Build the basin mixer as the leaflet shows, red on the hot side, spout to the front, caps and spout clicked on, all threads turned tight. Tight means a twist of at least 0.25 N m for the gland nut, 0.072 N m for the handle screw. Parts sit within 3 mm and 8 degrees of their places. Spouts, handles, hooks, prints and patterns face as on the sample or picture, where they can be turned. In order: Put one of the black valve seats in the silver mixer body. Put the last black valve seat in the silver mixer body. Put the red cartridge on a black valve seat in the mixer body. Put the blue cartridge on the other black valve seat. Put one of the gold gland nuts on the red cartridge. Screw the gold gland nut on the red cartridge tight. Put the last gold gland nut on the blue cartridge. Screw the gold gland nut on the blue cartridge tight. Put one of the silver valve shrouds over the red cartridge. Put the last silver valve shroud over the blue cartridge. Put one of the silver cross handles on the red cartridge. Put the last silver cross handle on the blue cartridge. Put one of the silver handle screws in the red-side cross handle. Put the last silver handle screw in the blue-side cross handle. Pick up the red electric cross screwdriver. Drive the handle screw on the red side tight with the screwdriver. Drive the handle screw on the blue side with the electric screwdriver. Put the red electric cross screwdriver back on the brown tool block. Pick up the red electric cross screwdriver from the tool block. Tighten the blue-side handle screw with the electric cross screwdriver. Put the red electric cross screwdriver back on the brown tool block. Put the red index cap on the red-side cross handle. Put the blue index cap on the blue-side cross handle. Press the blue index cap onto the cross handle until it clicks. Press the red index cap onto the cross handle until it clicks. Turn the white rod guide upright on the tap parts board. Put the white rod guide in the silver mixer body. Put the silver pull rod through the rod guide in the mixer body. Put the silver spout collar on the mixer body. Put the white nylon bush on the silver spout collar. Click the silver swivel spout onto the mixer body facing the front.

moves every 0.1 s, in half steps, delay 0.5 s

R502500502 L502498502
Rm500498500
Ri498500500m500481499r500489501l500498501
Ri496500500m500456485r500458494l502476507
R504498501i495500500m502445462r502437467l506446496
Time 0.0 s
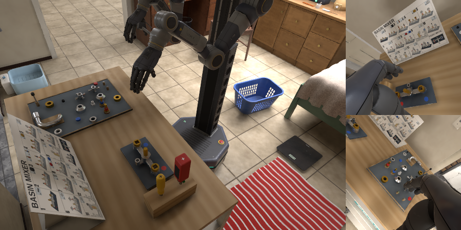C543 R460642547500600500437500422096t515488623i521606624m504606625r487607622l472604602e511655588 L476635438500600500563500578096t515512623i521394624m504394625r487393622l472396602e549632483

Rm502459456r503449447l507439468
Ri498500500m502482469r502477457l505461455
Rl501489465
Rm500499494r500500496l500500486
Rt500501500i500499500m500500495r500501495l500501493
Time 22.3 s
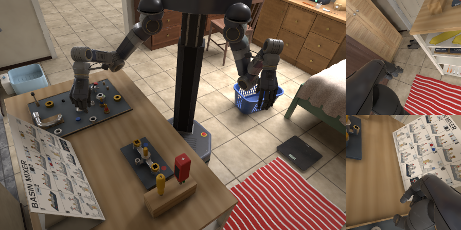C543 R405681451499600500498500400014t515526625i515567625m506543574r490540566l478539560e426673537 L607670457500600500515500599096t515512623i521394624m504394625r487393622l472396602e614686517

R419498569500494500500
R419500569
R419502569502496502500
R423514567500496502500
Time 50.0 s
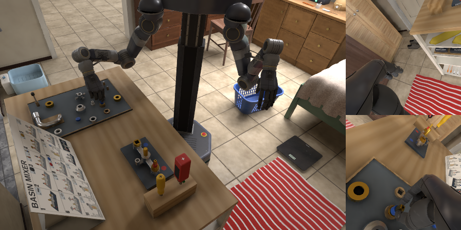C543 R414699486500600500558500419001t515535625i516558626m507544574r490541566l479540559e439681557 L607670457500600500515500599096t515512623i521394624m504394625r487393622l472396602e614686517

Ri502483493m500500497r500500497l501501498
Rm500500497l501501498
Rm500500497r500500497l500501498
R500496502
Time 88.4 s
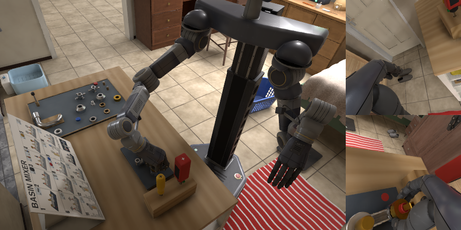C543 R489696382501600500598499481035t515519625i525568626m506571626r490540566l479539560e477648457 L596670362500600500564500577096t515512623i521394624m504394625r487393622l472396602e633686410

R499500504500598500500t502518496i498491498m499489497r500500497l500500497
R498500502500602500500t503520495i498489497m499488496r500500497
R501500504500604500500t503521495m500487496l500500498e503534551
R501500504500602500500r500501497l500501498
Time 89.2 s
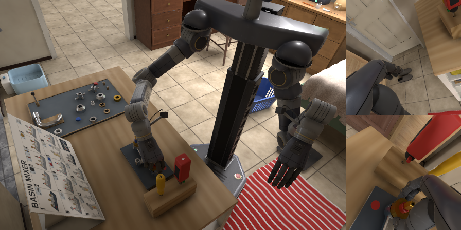C543 R489696382500600500543500410032t515523624i524569625m506570626r491540560l479539554e473661478 L596670361500600500564500577096t515512623i521394624m504394625r487393622l472396602e633686410

R501500504500588502500e530500444
R501498504500568502500r500501499l500501499
R501498506502540500500
R501498506502516500500
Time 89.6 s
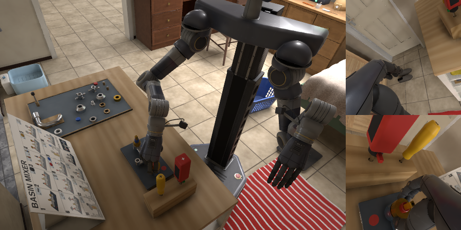C543 R489696382500600500461500408032t515523624i524569625m507571626r490541557l479540552e479669479 L596670361500600500564500577096t515512623i521394624m504394625r487393622l472396602e633686410

hold
hold
Rt502513497i499493498m499492497r500501500
R501500504502494500500t500502500i500499500m500499500r500501500
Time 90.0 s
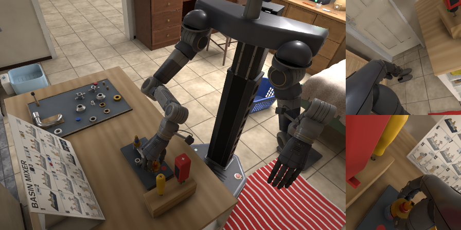C543 R489696382500600499421500438032t515523624i524569625m507570626r490542556l478542551e484669470 L596670361500600500564500577096t515512623i521394624m504394625r487393622l472396602e633686410

R501500504502478500500t500499500i500501500m500501500r500499500
R501498506502460502500t500498500i500502500m500503500r500499500
R501500504502436500500t499497500i500503500m500503500e474498541
R501500504502416500500t499496500i500504500m500504500r500500501l500499501
R501500504500404500500t500498500i499504500r500498503
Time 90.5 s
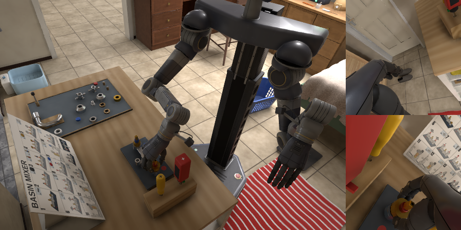C543 R489696382500600499421500439032t515523624i524569625m506571626r490542556l478542551e484669470 L596670361500600500564500577096t515512623i521394624m504394625r487393622l472396602e633686410

R498500502500398498500t500499500i499502500m500501500r500499506l500499504e464476533
R498498502500400498500r500499504
R498498502498402498500r500500503l501499506
R498498500498400498500r500500502
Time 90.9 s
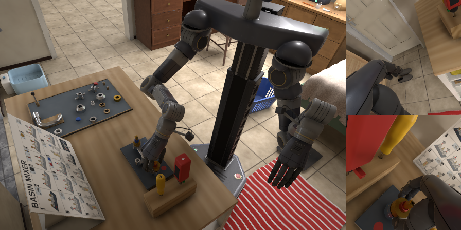C543 R489696382500600501441501419038t515520625i525573626m506574626r490542556l478542551e481669475 L596670361500600500564500577096t515512623i521394624m504394625r487393622l472396602e633686410

R498498500500398498500r500500502l501499504
R500498502500398500500r500500502l500500502
R502496502498402498500r500500502
R502496502498418498500r500500502
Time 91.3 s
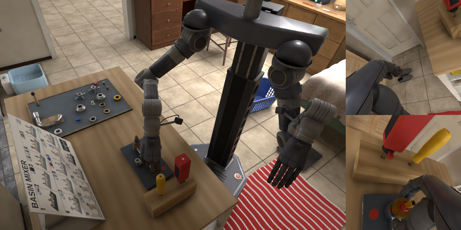C543 R490697383499600501520501402043t515518625i524576626m506576626r490540561l478540555e473663481 L596670362500600500564500577096t515512623i521394624m504394625r487393622l472396602e633686410

R502498502500438500500t500504500i500495500m500495500r500500502
R500498502500460500500t500506500i500494500m500494500
R501498504500478500500i500493500m500493500
R501500504500490500500t500500499i500493499m500493499
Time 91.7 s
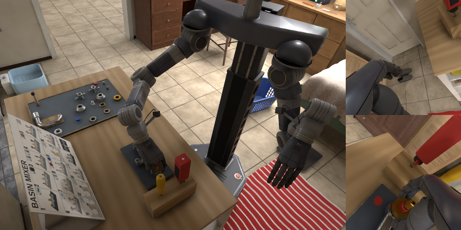C543 R489697382500600501581501442043t515518625i524576626m506576626r490540564l479539559e473654468 L596670361500600500564500577096t515512623i521394624m504394625r487393622l472396602e633686410

Rt499502499i500498499m500498499
Rt500510498i500496499m500496498r500500499
R498498502500502502500t500520496i499493498m500493497r500500497l500500497
R498498502500518502500t501525494i499489497m500490496l501500497e488504519
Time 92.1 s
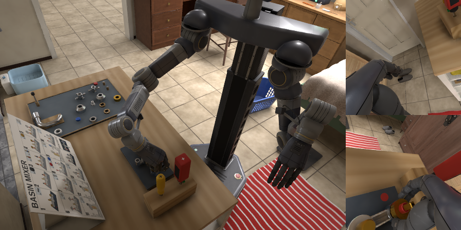C543 R489696382501600500598500479036t516520625i524571626m506571626r490540566l479539559e477648458 L596670361500600500564500577096t515512623i521394624m504394625r487393622l472396602e633686410

R498498502498538500500m500489496r500500497
R499498504498564500500r500500497l501501498
R499500504500586500500t502522494l500500498
R498500502500596500500m499488496r500500497l500500498e487546579
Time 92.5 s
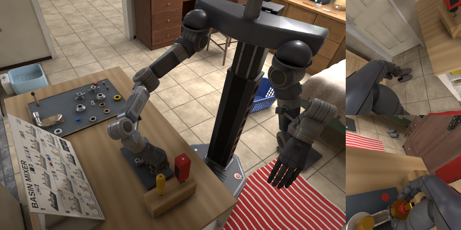C543 R489696382500600501598500482034t516520624i524569625m506569625r490540566l478539559e477647458 L596670361500600500564500577096t515512623i521394624m504394625r487393622l472396602e633686410

R498500502500600500500r500500497l500500498
R499500504500598500500
R499500504500596500500t503521495r500501498l500501498
R501500504500598502500
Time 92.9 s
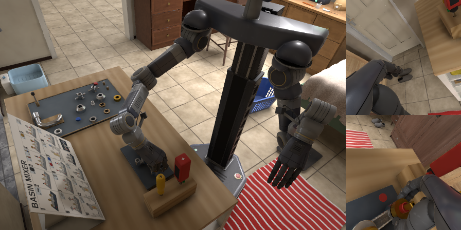C543 R489696382500600500590500456032t515522624i525568625m507570625r490540562l479540556e473652466 L596670361500600500564500577096t515512623i521394624m504394625r487393622l472396602e633686410

R501500504500600502500
R501500504500600502500t504521494r499501499l500501499e526518470
R499500504500602502500
R501498504500592502500
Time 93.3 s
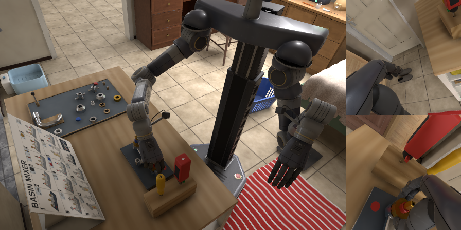C543 R489697382500600500529500404032t514523624i525569625m507570626r491540559l479540553e473663482 L596670361500600500564500577096t515512623i521394624m504394625r487393622l472396602e633686410

R501498504502574500500t503521495i498488497r500501499l500500499
R501498504502548500500e518492461
R501498506502522502500
hold
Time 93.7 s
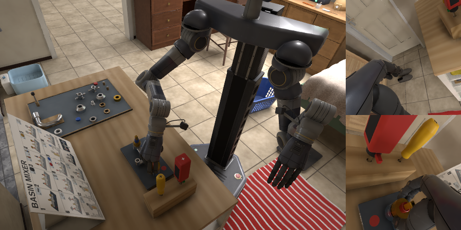C543 R489697382500600500457500410032t515523624i525569625m507570626r490541557l478541552e479668477 L596670361500600500564500577096t515512623i521394624m504394625r487393622l472396602e633686410

hold
Rt502516496i498491498m499490497r500501500
R501498506502494500500t500505499i499497499m500497499
R501498506502480500500t500499500i500501500m500501500r500499500
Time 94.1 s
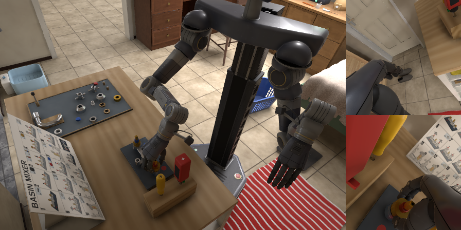C543 R489696382500600499421500439032t516523624i525569625m506570626r490542556l478542551e483667470 L596670361500600500564500577096t515512623i521394624m504394625r487393622l472396602e633686410

R501500504502460500500t500498500i500502500m500502500r500499500
R501500504500434500500t499497500i500502500m500503500e473498543
R501500504500414500500t499496500i500503500m500504500
R499500504500404500500i500503500m500503499r500500503l500499504
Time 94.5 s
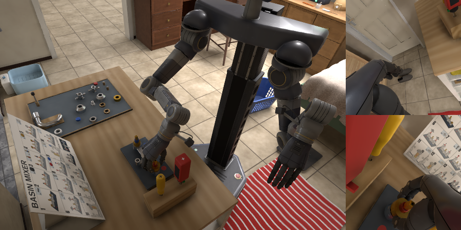C543 R489696382500600500420500439032t516523624i524569625m506570626r490542556l478542551e483667469 L596670361500600500564500577096t515512623i521394624m504394625r487393622l472396602e633686410

R499500504500400500500t499498500r500499504l500499503
R498498502500400500500t499500500m500500499r500499507l501498506
R498498500500402498500l500500503
R498498500500402498500i499500500m500499500r500499504l500500503
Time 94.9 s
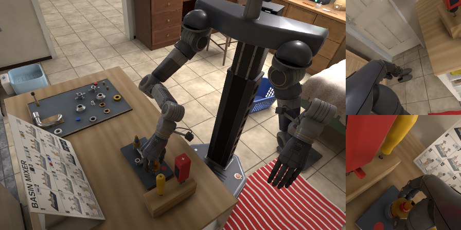C543 R489697382500600500442500419037t517521624i524573626m506573626r490542556l478542551e480667475 L596670362500600500564500577096t515512623i521394624m504394625r487393622l472396602e633686410

R500498502500402498500r500500502l500500502
R500498502500402498500r500500502
R502498502500402500500e511448420
R502496502498416500500l501500501
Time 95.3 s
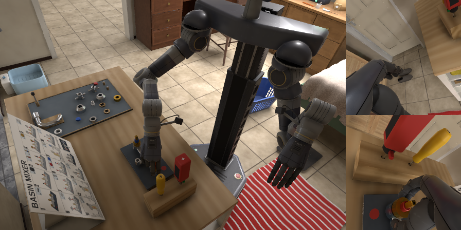C543 R489697382499600501520501402043t515518624i524575626m506576625r490541562l478540556e472662481 L596670362500600500564500577096t515512623i521394624m504394625r487393622l472396602e633686410

R500498502498436498500t500503500i500497500m500498500l501499501
R501500504500458498500t500505500i500494500m500495500
R501498504500476500500t500505500
R500498502500488502500t499500500i500494500m500495500
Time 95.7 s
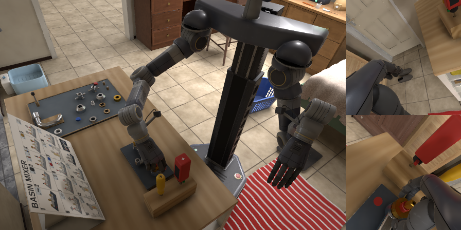C543 R489697382500600501574501433042t515518624i523575626m506575625r490540565l478540558e472656473 L596670362500600500564500577096t515512623i521394624m504394625r487393622l472396602e633686410

Rt500501500i500499500m500501500
Rt500509498i500496499m500497499r500500499
R498498502498502500500t501518496i499493498m500494498r500500497l500500498
R498498502498516500500t502524494i499489497m500490497
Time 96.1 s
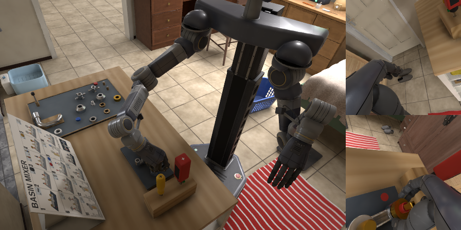C543 R489697382501600500598500478037t515520625i523571626m506572625r490540566l479539559e476647458 L596670361500600500564500577096t515512623i521394624m504394625r487393622l472396602e633686410

R501498504500536500500t502522494r500500497l501500497
R501500504500562500500t502522494i498488497m500490497r500500497e475532561
R501500504500584500500i498488497l501501497
R501500504500596500500r500500497
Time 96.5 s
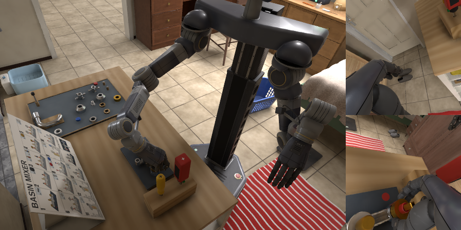C543 R489696382500600501598500482034t515521624i524570626m506571625r490540565l479539559e476647458 L596670361500600500564500577096t515512623i521394624m504394625r487393622l472396602e633686410

R501500504500598500500
R501500504500598500500r500500497l500500498e513550550
R501500504500598500500
R501500504500598502500
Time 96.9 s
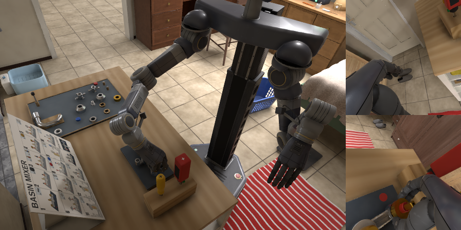C543 R489697382500600501590501457032t515523624i524569625m506570625r490540562l479539556e473651466 L596670361500600500564500577096t515512623i521394624m504394625r487393622l472396602e633686410

R501500504500598502500t505521495r499501498l500501499
R501500504500600502500
R501500504502602500500
R501500504502594500500i498487497m499489496r500502499l500501499
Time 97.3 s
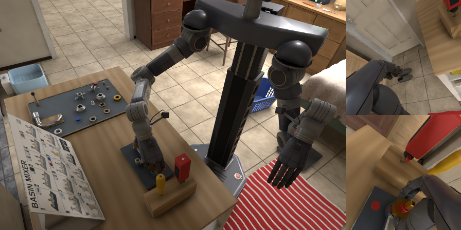C543 R489697382500600500539500408032t514523624i524570625m506571625r491540559l479540554e472661480 L596670361500600500564500577096t515512623i521394624m504394625r487393622l472396602e633686410

R501500504502576502500e527496447
R501498504502552502500
R501498504502524502500
hold
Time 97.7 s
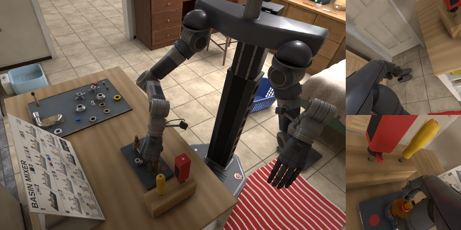C543 R489697382500600500459500409032t516523624i524570626m506571625r490541557l479541552e480669478 L596670361500600500564500577096t515512623i521394624m504394625r487393622l472396602e633686410

hold
Rt501511497i499492498m500494498
R501500504500496502500t500501500i500499500m500499500
R501500504500480500500t500499500i500501500m500501500
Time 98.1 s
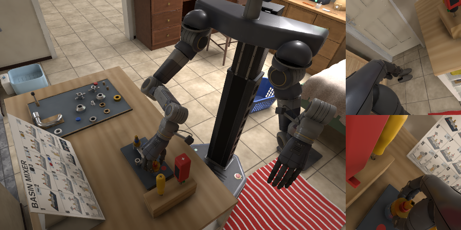C543 R489697382501600499421500439032t516523624i524570626m506570625r490543556l478541551e484668470 L596670361500600500564500577096t515512623i521394624m504394625r487393622l472396602e633686410

R501498504502460500500t500498500i500503500m500503500
R501500504502436500500t499497500i500504500m500504500e472498541
R501500504500416500500t500496500
R499498504500404500500t500497500m500502500
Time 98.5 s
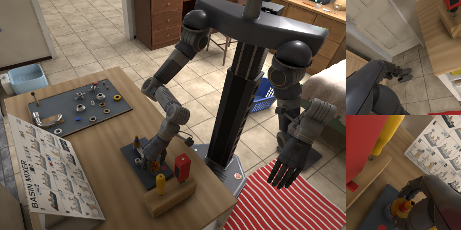C543 R489697382500600500421500439033t517523624i524570626m506571625r490543556l478541551e484668470 L596670361500600500564500577096t515512623i521394624m504394625r487393622l472396602e633686410

R498498502500400498500t499499500i500501500m501500500r500498502l500499502
R498500502500400498500r500497503l501498503
R497498503498402498500r500499506l500498505
R498498502498402498500t499500500r500500504
